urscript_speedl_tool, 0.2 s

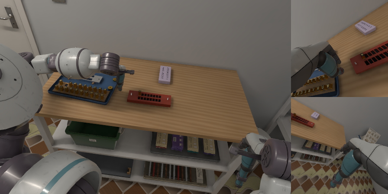R 355 594 328, 0 100 0, 43 0 90, 119, tips 21 -13 152, 30 130 154, 6 130 155. L -93 739 857, 2 100 0, -6 1 -100, 8, tips 22 -38 153, 23 -78 155, 9 -54 92. Base. Camera 831, 4 69 72, 100 -6 0

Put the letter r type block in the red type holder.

speedl(in_tool([0.000, 0.000, 0.000, 0.00, 0.00, 0.00]), a=5) # right
rq_move(0) # right
set_thumb([0.000, 0.000, 0.000]) # right
set_index([0.000, 0.000, 0.000]) # right
set_middle([0.000, 0.000, 0.000]) # right
speedl(in_tool([-0.209, 0.031, 0.001, 0.00, 0.00, 0.11]), a=5) # left
rq_move(238) # left
set_thumb([0.000, 0.000, 0.000]) # left
set_index([0.000, 0.000, 0.000]) # left
set_middle([0.000, 0.000, 0.000]) # left
set_base([0.000, 0.000, 0.00])
